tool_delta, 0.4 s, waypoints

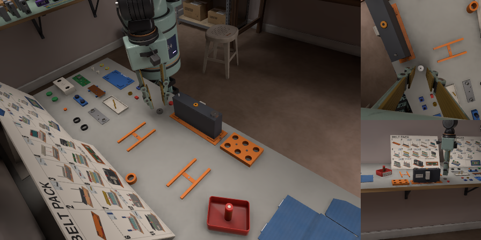R -137 542 654, 0 100 0, -95 0 -32, 40. Base. Camera 606, -7 71 70, 100 9 0

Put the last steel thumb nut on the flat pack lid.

R500500537500500500500 B500500500
